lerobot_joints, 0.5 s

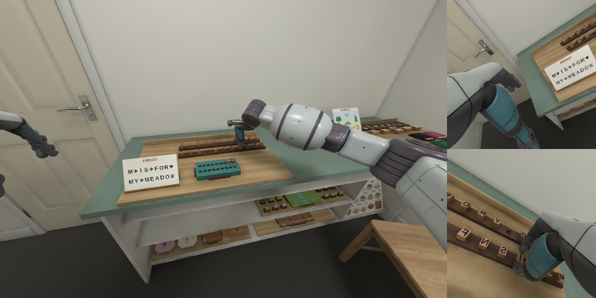R joints 114 50 -74 92 49 -69 54, 922 -298 857, 8 -1 -100, 98 -16 9, 13, tips 21 35 153, 23 82 155, 9 54 93. L joints 103 69 -36 126 72 -97 47, 637 333 1046, 0 0 -100, -100 0 0, 119, tips 22 14 152, 30 -130 154, 6 -130 154. Torso joints 281. Base. Head -16 31. Camera 264 -24 1253, 82 -23 -52, -27 -96 0
{"right_j1.pos": 113.6, "right_j2.pos": 49.8, "right_j3.pos": -74.4, "right_j4.pos": 91.6, "right_j5.pos": 49.3, "right_j6.pos": -69.3, "right_j7.pos": 53.8, "right_grip.pos": 11, "right_thumb_x.pos": 20.9, "right_thumb_y.pos": 34.6, "right_thumb_z.pos": 152.9, "right_index_x.pos": 23.1, "right_index_y.pos": 81.7, "right_index_z.pos": 154.7, "right_middle_x.pos": 8.8, "right_middle_y.pos": 54.1, "right_middle_z.pos": 93.3, "left_j1.pos": 102.6, "left_j2.pos": 69.2, "left_j3.pos": -36.3, "left_j4.pos": 126.4, "left_j5.pos": 72.5, "left_j6.pos": -96.6, "left_j7.pos": 46.8, "left_grip.pos": 100, "left_thumb_x.pos": 21.5, "left_thumb_y.pos": 13.7, "left_thumb_z.pos": 151.9, "left_index_x.pos": 29.9, "left_index_y.pos": -129.7, "left_index_z.pos": 153.6, "left_middle_x.pos": 5.8, "left_middle_y.pos": -130.1, "left_middle_z.pos": 154.5, "t1.pos": 281.4, "forward.pos": 0.0, "left.pos": 0.0, "turn_left.pos": 0.0, "pan.pos": -15.6, "tilt.pos": 31.3}

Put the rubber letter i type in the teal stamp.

{"right_j1.pos": 113.2, "right_j2.pos": 49.9, "right_j3.pos": -74.5, "right_j4.pos": 91.8, "right_j5.pos": 48.9, "right_j6.pos": -69.1, "right_j7.pos": 54.1, "right_grip.pos": 6, "right_thumb_x.pos": 20.9, "right_thumb_y.pos": 38.6, "right_thumb_z.pos": 152.9, "right_index_x.pos": 23.1, "right_index_y.pos": 77.7, "right_index_z.pos": 154.7, "right_middle_x.pos": 8.8, "right_middle_y.pos": 54.1, "right_middle_z.pos": 93.4, "left_j1.pos": 102.6, "left_j2.pos": 69.2, "left_j3.pos": -36.3, "left_j4.pos": 126.4, "left_j5.pos": 72.5, "left_j6.pos": -96.6, "left_j7.pos": 46.8, "left_grip.pos": 100, "left_thumb_x.pos": 21.5, "left_thumb_y.pos": 13.7, "left_thumb_z.pos": 151.9, "left_index_x.pos": 29.9, "left_index_y.pos": -129.7, "left_index_z.pos": 153.6, "left_middle_x.pos": 5.8, "left_middle_y.pos": -130.1, "left_middle_z.pos": 154.5, "t1.pos": 281.3, "forward.pos": 0.0, "left.pos": -0.1, "turn_left.pos": 0.0, "pan.pos": -15.5, "tilt.pos": 31.3}
